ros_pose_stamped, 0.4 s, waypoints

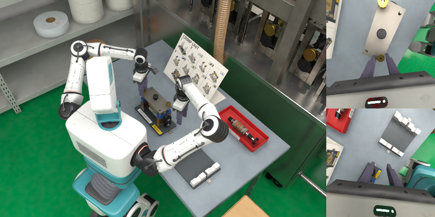R 382 -176 217, 0 0 -100, -100 -9 0, 46. L 448 120 179, 0 0 -100, -98 -22 0, 37. Base. Camera -440 -624 1422, 53 36 -77, 57 -82 0
right_pose: {position: {x: 0.3818, y: -0.1765, z: 0.2172}, orientation: {x: -0.739, y: 0.673, z: -0.002, w: 0.001}}
right_gripper: {position: 0.0459}
left_pose: {position: {x: 0.4484, y: 0.1203, z: 0.1788}, orientation: {x: -0.781, y: 0.625, z: -0.002, w: 0.001}}
left_gripper: {position: 0.0373}
base: {forward: 0.0000, left: 0.0000, turn_left: 0.000}

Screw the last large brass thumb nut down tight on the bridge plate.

right_pose: {position: {x: 0.3819, y: -0.1765, z: 0.2172}, orientation: {x: -0.739, y: 0.673, z: -0.002, w: 0.001}}
left_pose: {position: {x: 0.4484, y: 0.1202, z: 0.1789}, orientation: {x: -0.780, y: 0.625, z: -0.002, w: 0.001}}
left_gripper: {position: 0.0003}
base: {forward: -0.0002, left: 0.0000, turn_left: 0.000}
